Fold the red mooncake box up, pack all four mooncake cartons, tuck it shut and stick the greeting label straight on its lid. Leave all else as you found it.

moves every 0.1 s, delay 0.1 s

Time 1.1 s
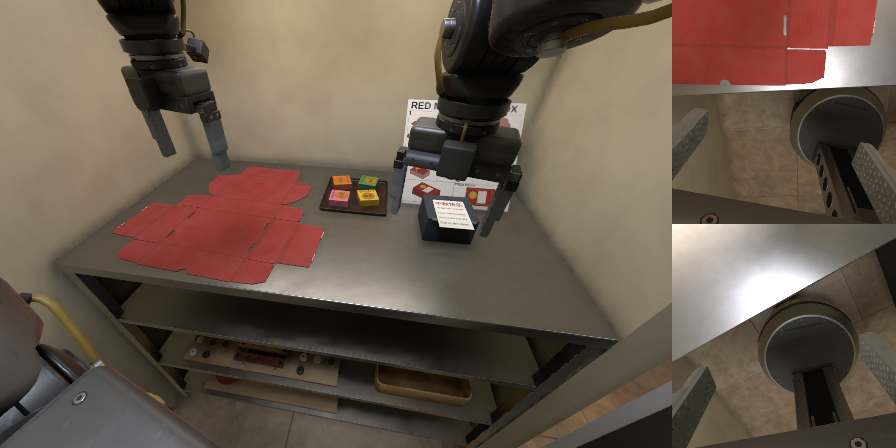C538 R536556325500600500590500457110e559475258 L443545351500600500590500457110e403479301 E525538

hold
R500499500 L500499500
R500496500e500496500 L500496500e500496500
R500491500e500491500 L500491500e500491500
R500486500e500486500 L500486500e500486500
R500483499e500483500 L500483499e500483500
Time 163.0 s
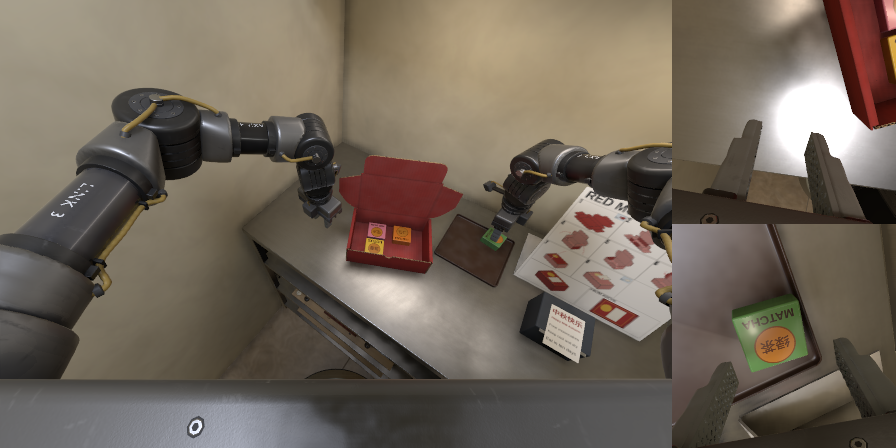C554 R630671367524597504569480569073e619566315 L490651363502599513574507433034e437558333 E500554

R499516499e496517500
R500512499
R500508500
R499508500
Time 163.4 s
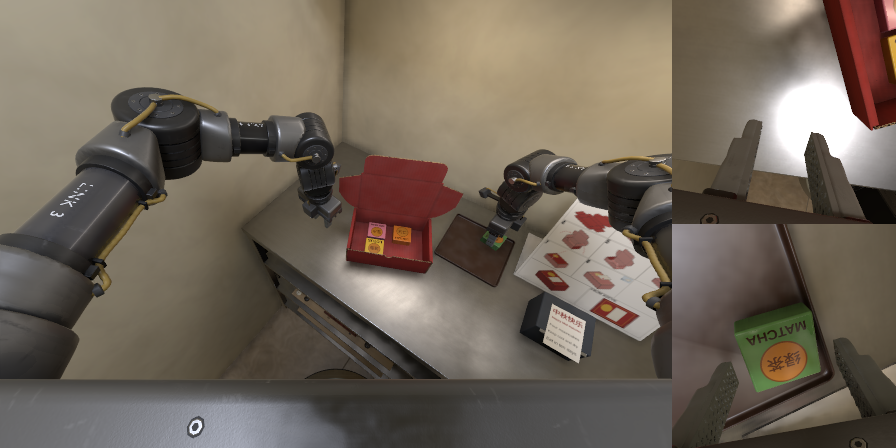C554 R630677366524597504569480569073e617572315 L490651362502599513574507433034e437558333 E500554

R500508500
R500508500
R500506499
hold
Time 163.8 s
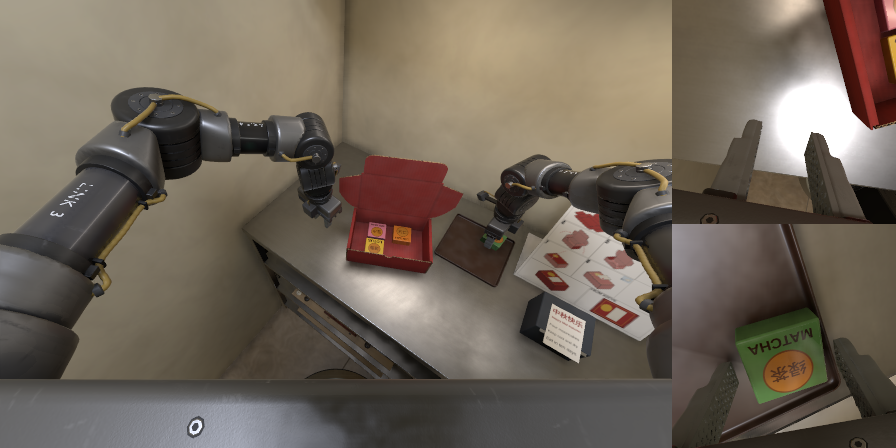C554 R630680366524597504569480569073e615574315 L490651363502599513574507433034e437558333 E500554

hold
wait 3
R500499500500500500477
hold
hold
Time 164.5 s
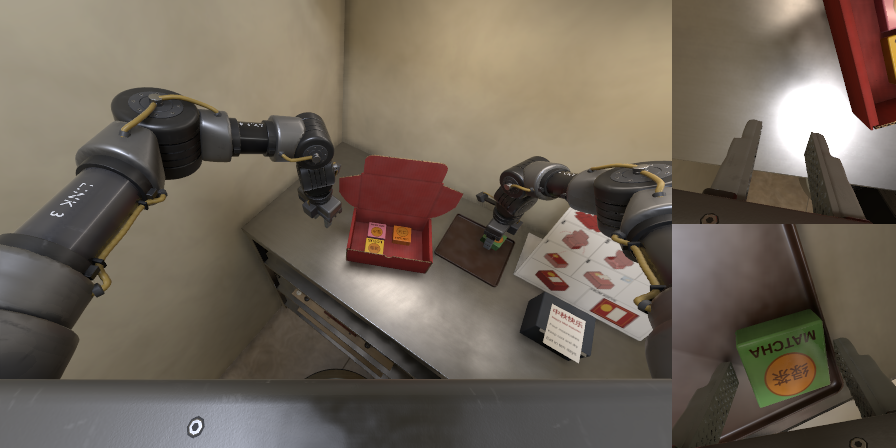C554 R629681366524597504569480569073e615575315 L490651362502599513574507433034e437558333 E500554

R500500500
hold
hold
hold
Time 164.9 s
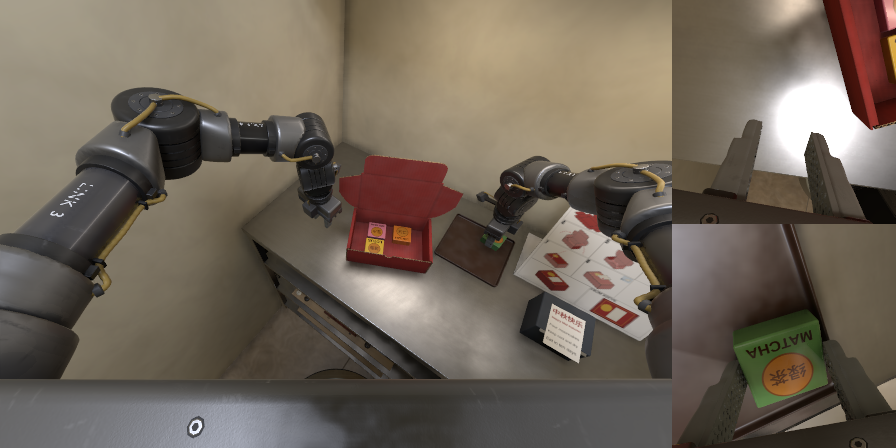C554 R630681366524597505569480569058e615575315 L490651363502599513574507433034e437558333 E500554

hold
R499488500
R499466500
R497449497500504500500
R492446490500509500500
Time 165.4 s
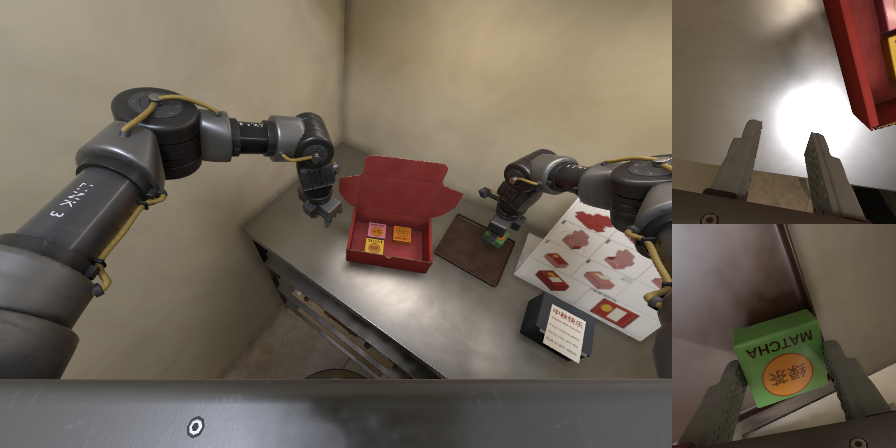C554 R629674366524597505569479569058e617571315 L490651362502599513574507433034e437558333 E500554

R479458483499513500500
R464473478499515500500e503482501
R450486474499516501500
R445493473499515501500
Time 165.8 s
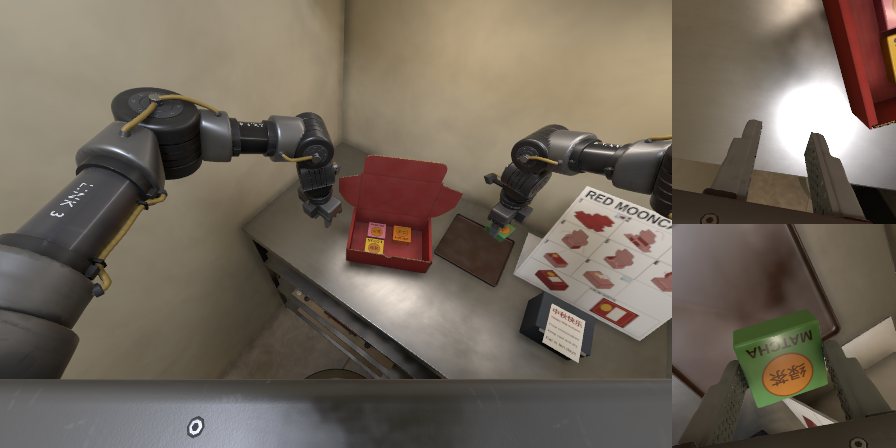C554 R620659360524597501580479557058e623560313 L490651363502599513574507433034e437558334 E500554

R444495474499515501500e485494512
R443496474499515501500e477488518
R444495478499517501500e472490521
R447497485498519501500e469494520
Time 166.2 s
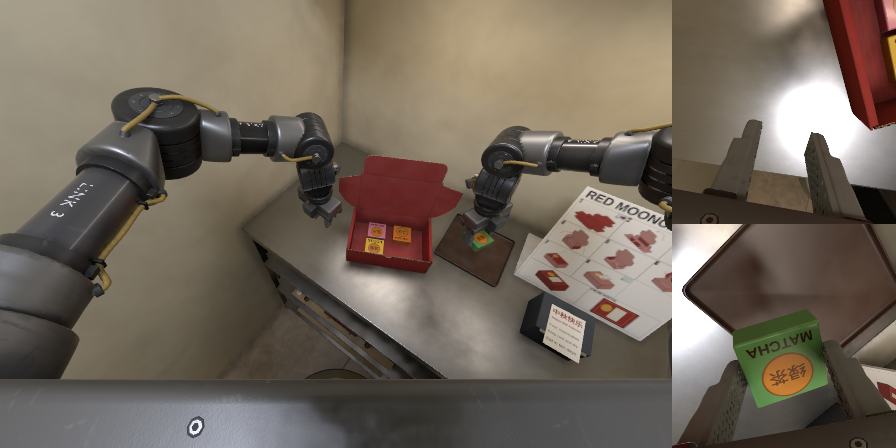C554 R601657352523597497588480542058e619557316 L490651362502599513574507433034e437558333 E500554

R452499495498521501500e467498519
R457500503499522501500e465498519
R458502508500521501500e464498517
R453502510500521501500e460501517
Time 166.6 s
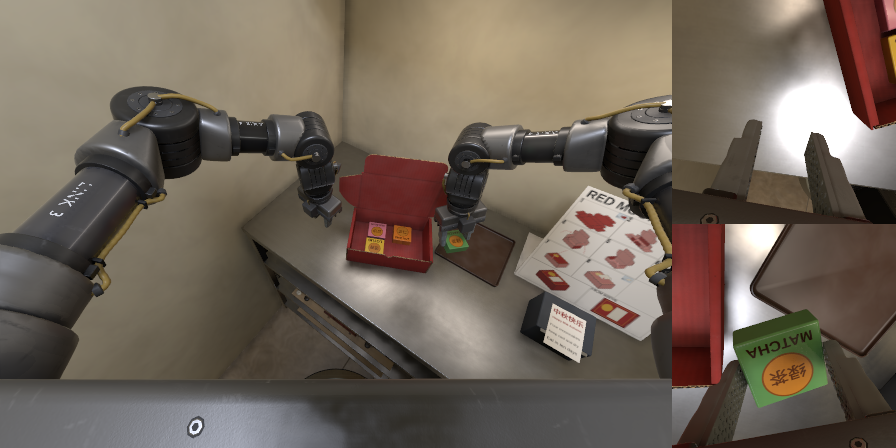C554 R581656349520597489597482514058e607555323 L490651362502599513574507433034e437558333 E500554

R446503510500519501500e456506516
R442504508500516501500e456510513
R447512506500512501500
R458527505501509501500
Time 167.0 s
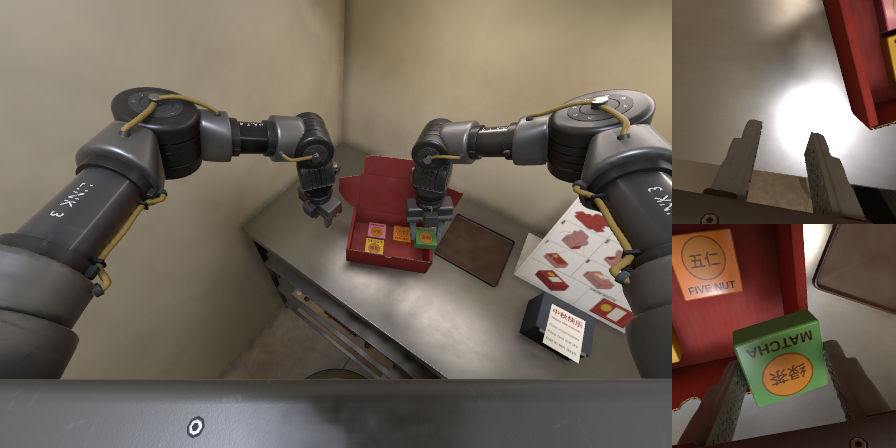C554 R561658353516597484598483491058e591557330 L490651363502599513574507433034e437558333 E500554

R473529503501506501500
R488519502
hold
R501500500500500500500
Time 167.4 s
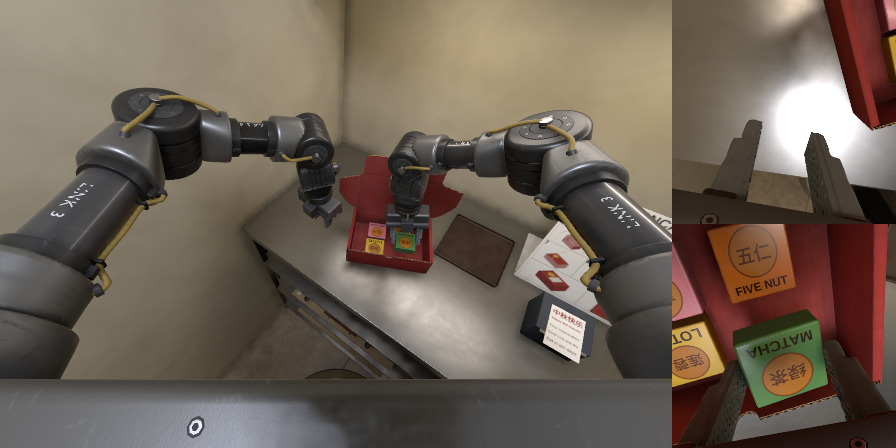C554 R552667354514598484597484484058e580566331 L490651362502599513574507433034e437558333 E500554

hold
hold
R499513500
R499526500
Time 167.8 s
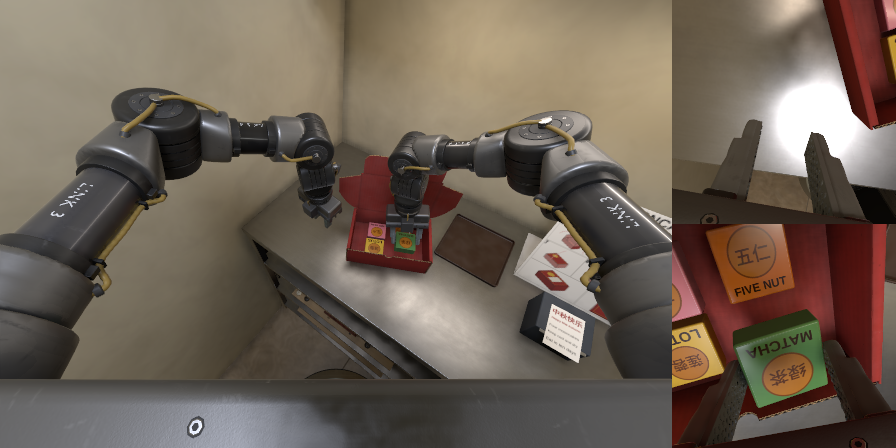C554 R552667354514598484597484484058e580566331 L490651363502599513574507433034e437558333 E500554

R500535500
R500533501
R500524500
R499512500
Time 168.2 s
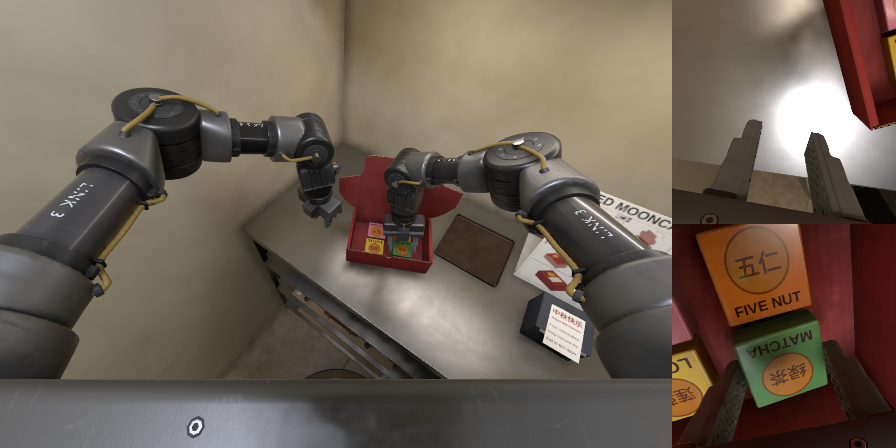C554 R552678354514598483597484484058e575574330 L490651362502599513574507433034e437558333 E500554

R500503500
hold
hold
hold
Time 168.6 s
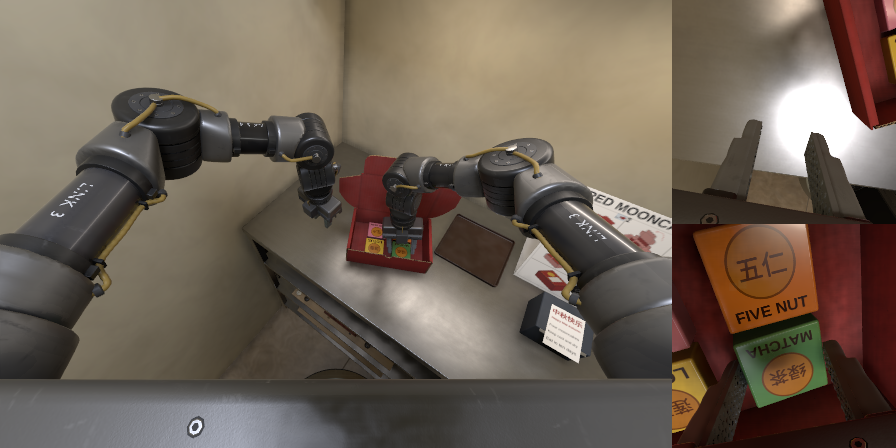C554 R551681354514598484597484484058e574576330 L490651363502599513574507433034e437558333 E500554

R500501500500500500510
R500501500500500500506
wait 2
R500496500
R501478497e511482504
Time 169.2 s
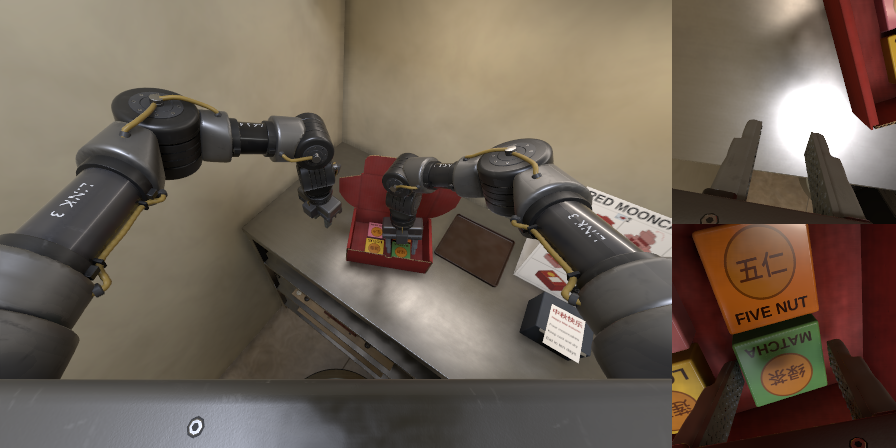C554 R551681354514598484597483484064e574576329 L490651363502599513574507433034e437558333 E500554

R502458495e521467505
R503446493501498501500e528459504 L499499499500499500500
R503446492502496503500 L497500499500498500500
R502457493504491506500 L495500498501496499500
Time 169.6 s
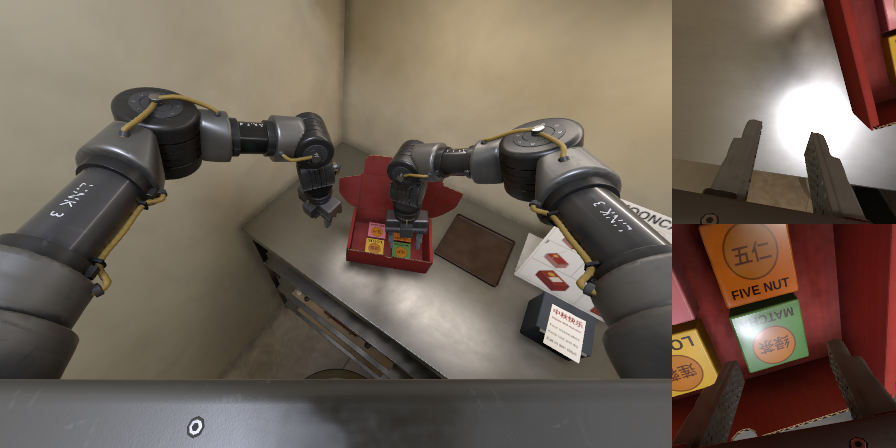C554 R552669353514598485597484485064e581566331 L490651362502599513574507433034e437558333 E500554

R501469495506488508500 L492501498501494499500
R500479495508485509500 L491501497501492498500
R500483496509485510500 L490501498501492499500
R500486496509485510500 L490501498501492499500
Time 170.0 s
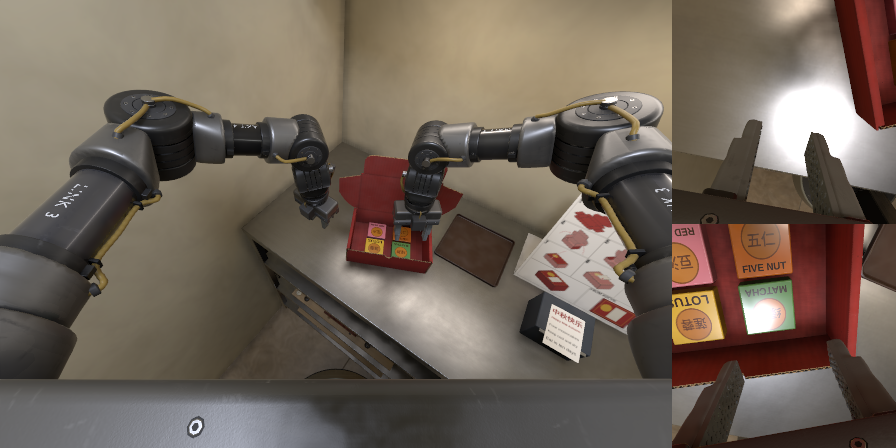C554 R553655351506600494600494498064e594557329 L488652362503599514579507439034e434559333 E500554

R500487496508485510500 L491501497501493499500
R500488495508485510500 L491501497501493498500
R500489496508486509500e529492486 L491501497501493498500
R500492498506491506500e519495490 L494501499501495499500
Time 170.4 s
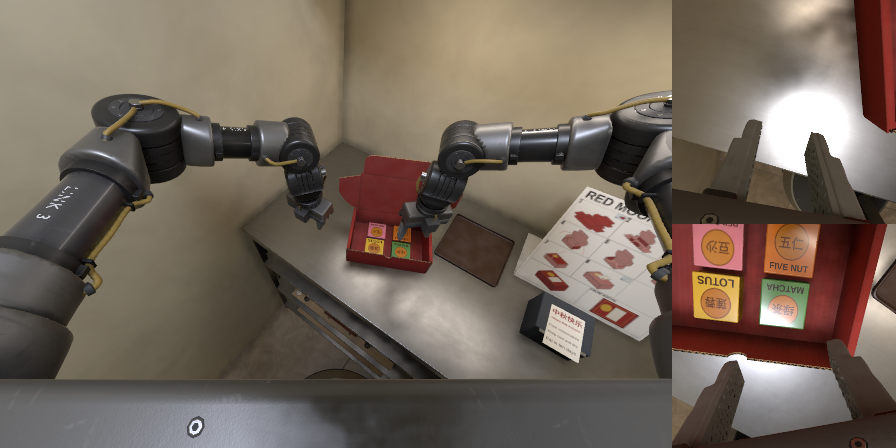C554 R552650349493600505598506518064e607554324 L484652361503599516584506447034e429560333 E500554

hold
hold
hold
hold
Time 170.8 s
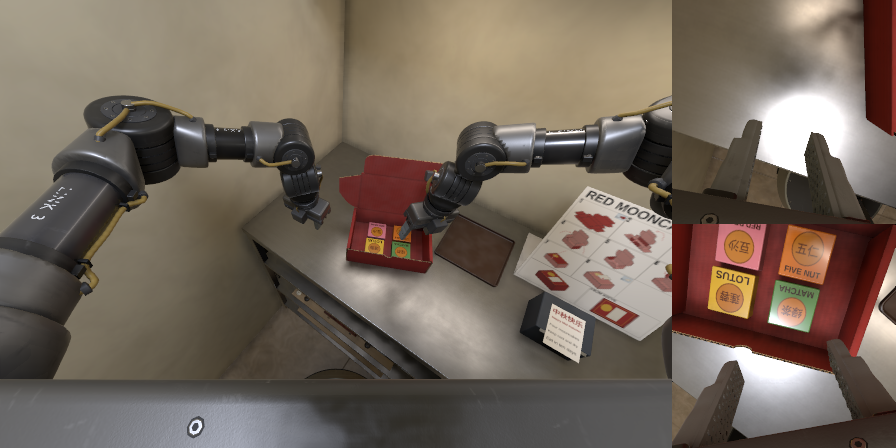C554 R553648349487599510596510526064e612552321 L483652361503598517587506451034e427561333 E500554

hold
R500500499
L499499499
hold
L499500500
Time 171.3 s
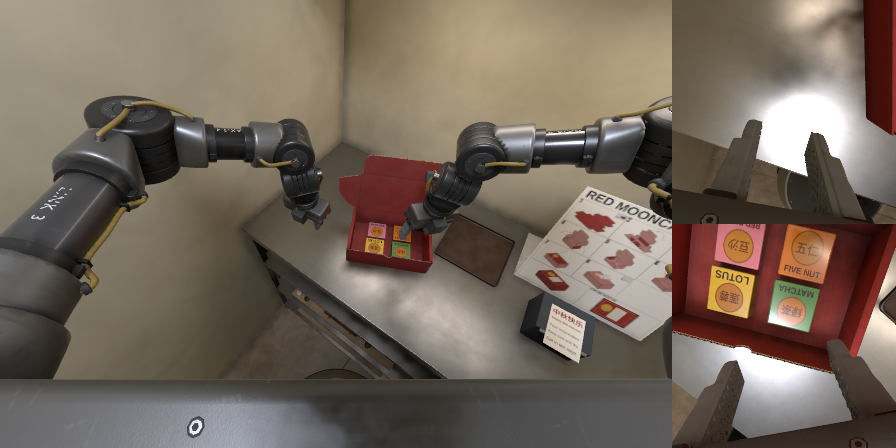C554 R553648349487599510596510526064e612553321 L483652361503598517587506451034e427561333 E500554

hold
L499500500
hold
B498500496
B491500484
B481501466
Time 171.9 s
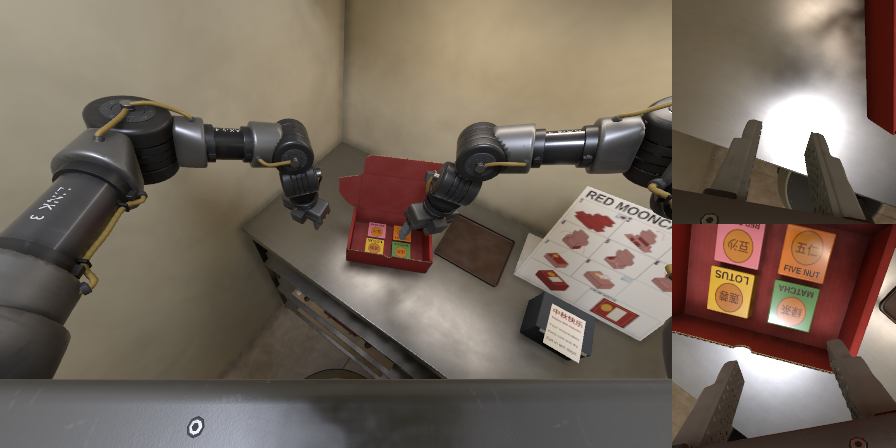C554 R553648348487599510596510526064e612553321 L482652360503598517587506451034e427560332 E500554

L503498497 B472501449
R504498495 B465502437
R504498495 L504497496 B461503430
B460503427
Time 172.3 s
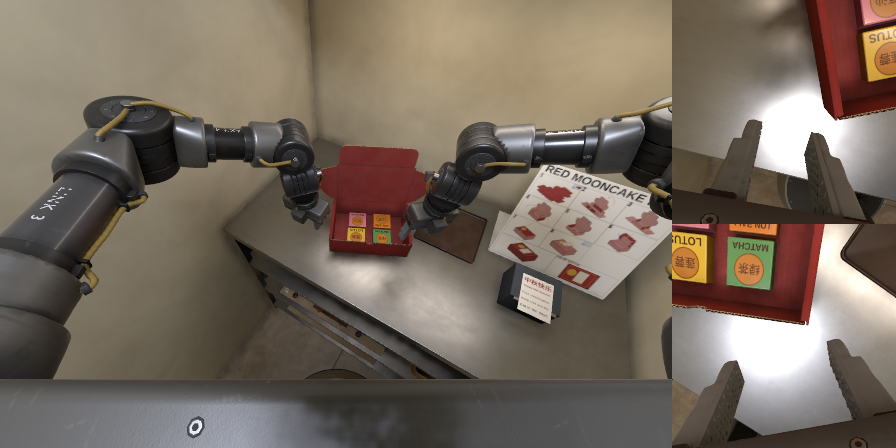C554 R553648348488599509596510526064e612553320 L483652360503599517587506451034e427561332 E500554

B463502434
B467502444
B475501456
L498501501 B484501473
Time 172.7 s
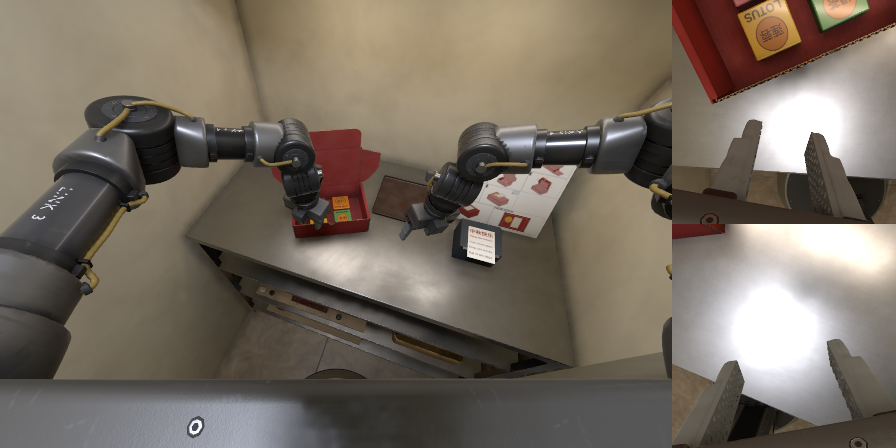C554 R553648349487599510596510526064e612553321 L483652361503598517587506451034e427561333 E500554

R498501502
R497501504 L497502503
hold
hold
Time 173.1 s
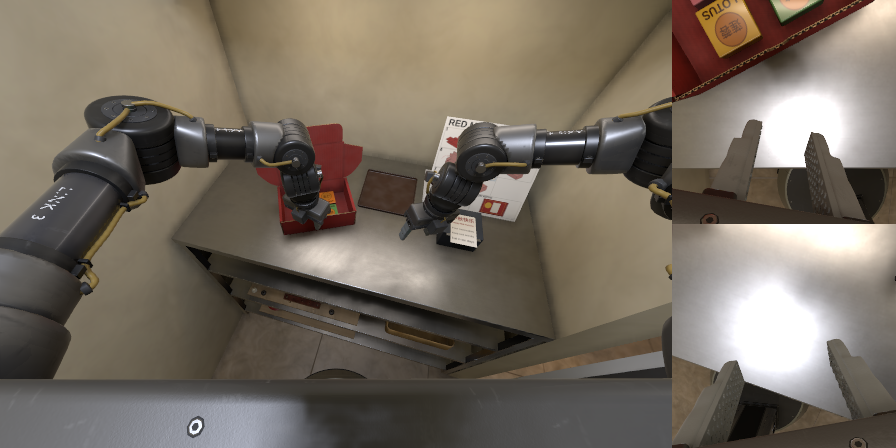C554 R552648349487599510596510526064e612553322 L482652361503598517587506451034e426561333 E500554

hold
hold
hold
hold
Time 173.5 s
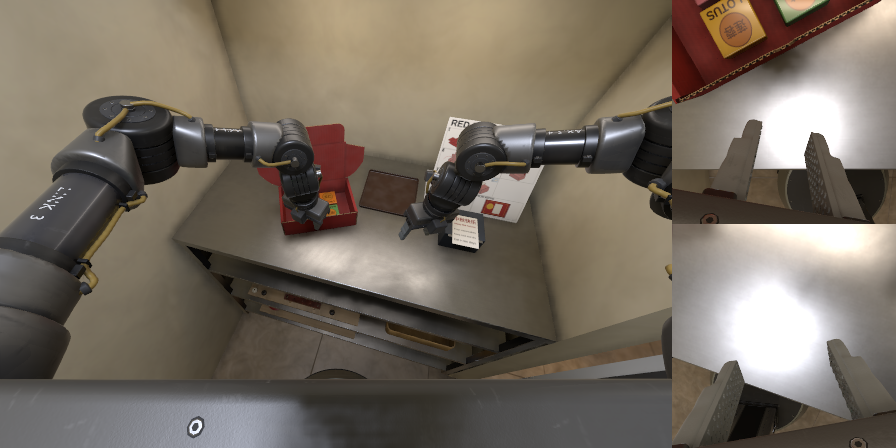C554 R553648349487599510596510526064e612553321 L482652361503598517587506451034e427561333 E500554

hold
hold
hold
L490502508502493499500
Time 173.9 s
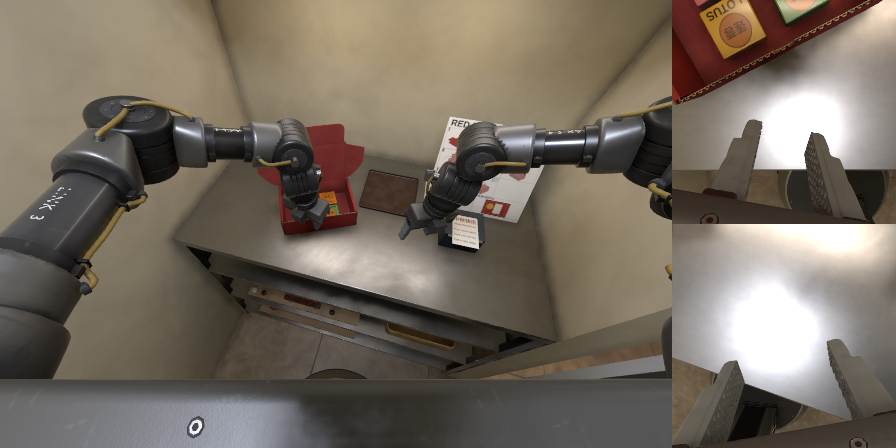C554 R553648348488599510596510526064e612553321 L482652360503599517587506451034e427561332 E500554

L479505518503486499500
L471507525504481498500
L470507526504481498500
L470507525505481498500
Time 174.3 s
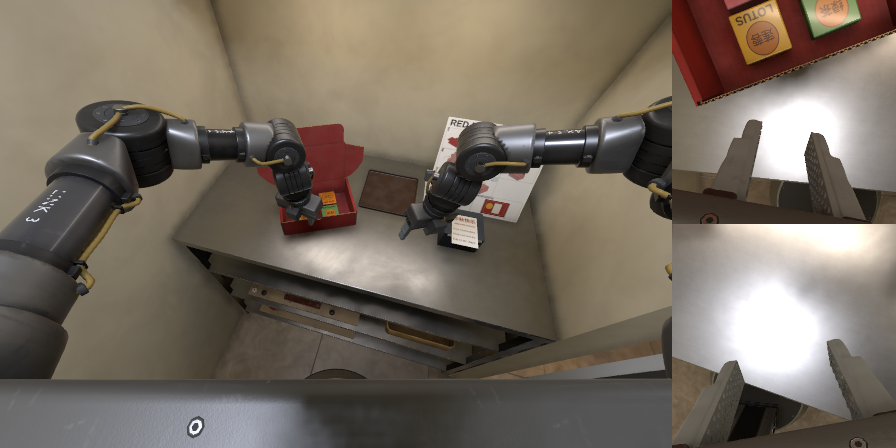C554 R552648349487599510596510526064e612553321 L476653366501598520593506464034e423562332 E500554

L471507524505481498500
L472507524505481498500
L472507524505481498500
L472509524505481498500e491505497
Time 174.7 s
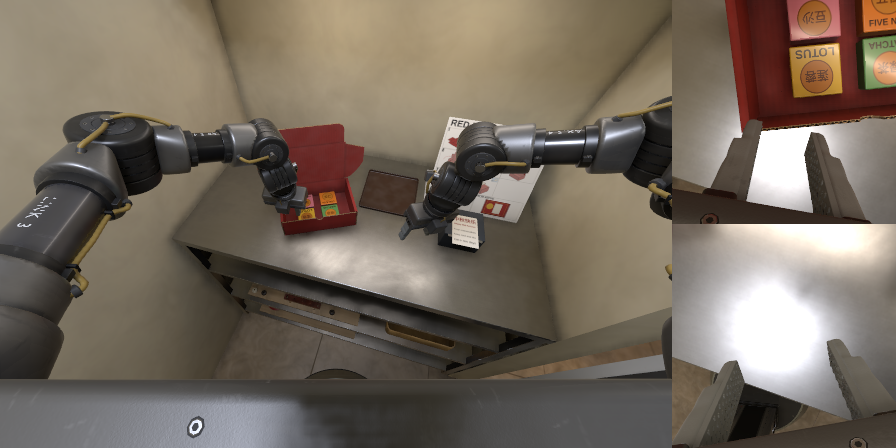C554 R553648348487599510596510526064e612553321 L465656376498597526599505489034e417565331 E500554

L474514523505482498500
L483522519505485498500
L491530513505489498500
L497532510504494498500
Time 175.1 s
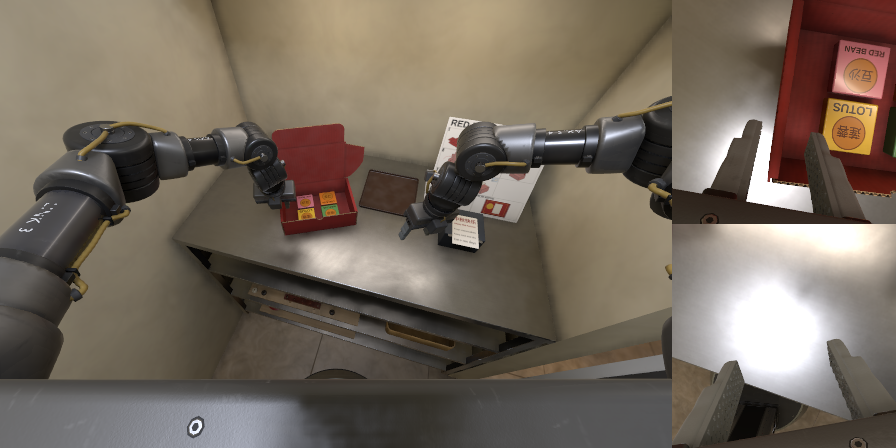C554 R553648348487599510596510526064e612553321 L456660384494595530599502511034e416569330 E500554

L499530509
L499529509
L499527507
L499518505
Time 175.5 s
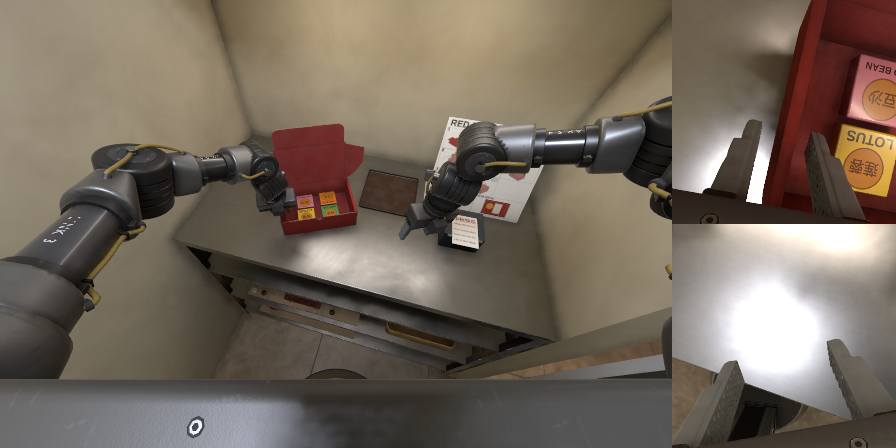C554 R553648348487599510596510526064e612553321 L454673388494594534598500518034e419578328 E500554

hold
hold
hold
hold
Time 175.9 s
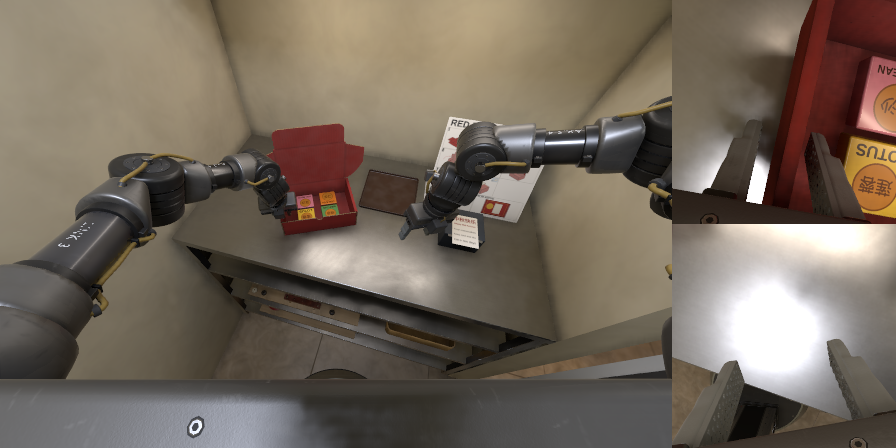C554 R553648348487599510596510526064e612553321 L454678389494594534598500518034e422581327 E500554

L500500500500500500472
hold
hold
hold
hold
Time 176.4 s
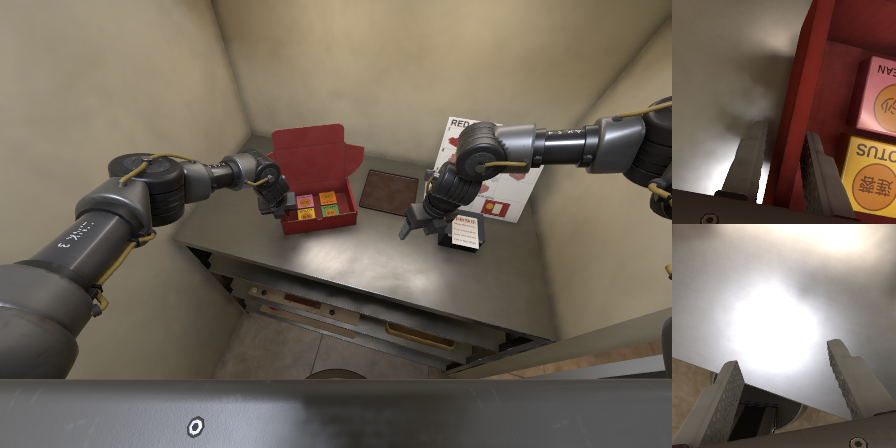C554 R553648348487599510596510526064e612553321 L454678390494594534598500518019e422581327 E500554

hold
hold
hold
L499500496
L497500488500501500500
